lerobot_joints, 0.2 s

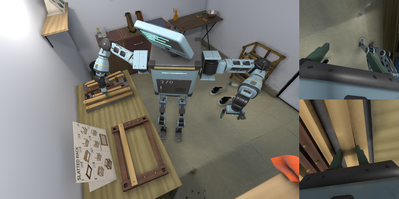R joints 68 124 -107 107 102 -38 -146, 54 -658 73, 0 0 -100, 88 48 0, 38. L joints 115 101 -116 134 -103 79 -145, 261 435 136, 0 0 -100, 0 -100 0, 110. Torso joints 484. Base. Camera 890 7 1084, -61 -17 -77, -15 98 -9
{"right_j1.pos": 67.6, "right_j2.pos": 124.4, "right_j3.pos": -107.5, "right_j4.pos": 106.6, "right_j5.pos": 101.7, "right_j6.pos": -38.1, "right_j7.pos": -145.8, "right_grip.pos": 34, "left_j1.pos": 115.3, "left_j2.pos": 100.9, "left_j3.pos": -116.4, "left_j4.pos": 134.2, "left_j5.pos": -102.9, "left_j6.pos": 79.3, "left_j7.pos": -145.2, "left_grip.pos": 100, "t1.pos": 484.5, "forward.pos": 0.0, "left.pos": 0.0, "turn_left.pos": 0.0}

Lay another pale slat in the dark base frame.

{"right_j1.pos": 63.8, "right_j2.pos": 122.1, "right_j3.pos": -99.4, "right_j4.pos": 111.3, "right_j5.pos": 97.2, "right_j6.pos": -40.8, "right_j7.pos": -127.6, "right_grip.pos": 0, "left_j1.pos": 115.1, "left_j2.pos": 100.6, "left_j3.pos": -116.7, "left_j4.pos": 134.0, "left_j5.pos": -103.0, "left_j6.pos": 79.1, "left_j7.pos": -145.1, "left_grip.pos": 100, "t1.pos": 485.3, "forward.pos": 0.0, "left.pos": 0.0, "turn_left.pos": 0.0}
